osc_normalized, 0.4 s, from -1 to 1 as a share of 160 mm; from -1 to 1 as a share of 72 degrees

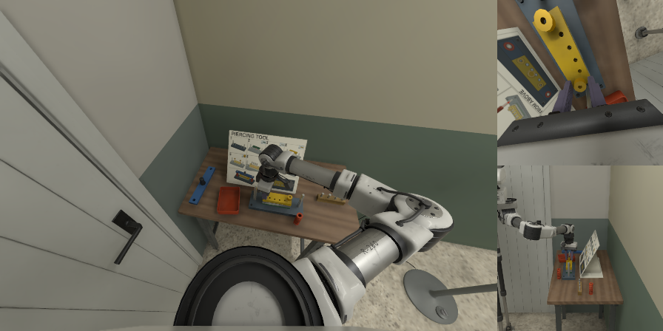R 637 -74 86, 0 0 -100, -92 40 0, 29. Base. Head 0 49. Camera 248 0 709, 66 0 -75, 0 -100 0

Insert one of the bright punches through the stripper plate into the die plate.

[0.001, 0.000, 0.063, 0.000, 0.000, 0.000, 0.36, 0.000, 0.000, 0.000, 0.000, 0.000]
